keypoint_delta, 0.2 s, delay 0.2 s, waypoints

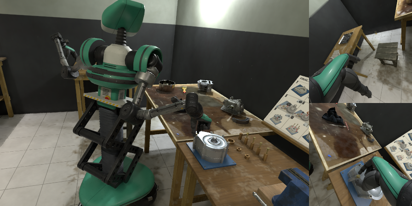R 230 481 792, 1 100 2, 70 -3 72, 6, tips 15 31 124, 15 62 125, 6 43 74, -10 40 65, -22 39 58. L -686 355 1649, 0 100 0, -50 0 -86, 96, tips 15 12 123, 21 -106 124, 4 -106 125, -13 -107 122, -28 -104 102. Base. Camera 581, 2 39 92, 100 -6 0

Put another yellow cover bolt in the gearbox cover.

R595481524496500496502500502t500499500i499502500m500500500r500500501l500500501 L500499500500500499500501499 B501500500
